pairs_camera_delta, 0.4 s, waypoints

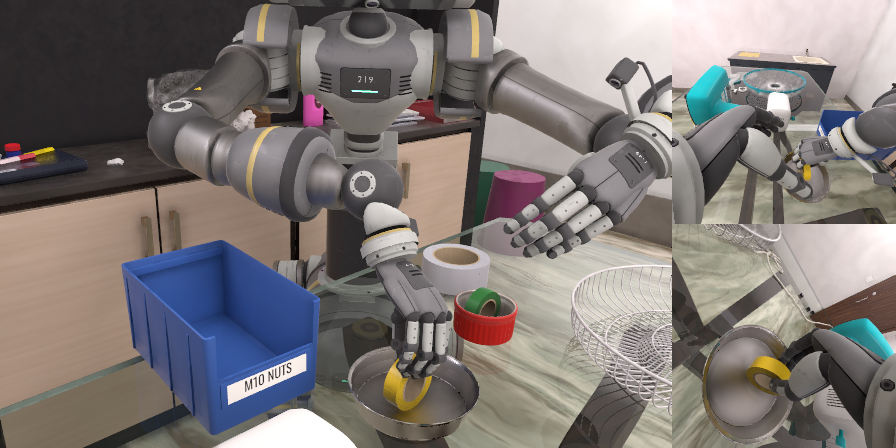R 85 156 641, -18 96 19, 69 27 -68, 15, tips 13 26 104, 18 53 105, 3 54 105, -11 50 102, -24 51 92. L 196 -8 570, -60 52 60, 55 -27 79, 81, tips 13 9 104, 17 -87 105, 3 -88 106, -10 -88 102, -23 -84 88. Camera 432, 3 -94 -34

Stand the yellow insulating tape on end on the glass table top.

R: position x=+1 y=-41 z=-12 rotation rx=-0.8 ry=-0.1 rz=-2.0 grip=-15 thumb thumb_x=+2 thumb_y=+17 thumb_z=-6 index index_x=-1 index_y=-11 index_z=-3 middle middle_x=+0 middle_y=-6 middle_z=-2 ring ring_x=+0 ring_y=-2 ring_z=+0 little little_x=+0 little_y=+0 little_z=+0 | L: position x=+0 y=+0 z=+0 thumb thumb_x=+0 thumb_y=+0 thumb_z=+0 index index_x=+0 index_y=+0 index_z=+0 middle middle_x=+0 middle_y=+0 middle_z=+0 ring ring_x=+0 ring_y=+1 ring_z=+0 little little_x=-1 little_y=-2 little_z=-2
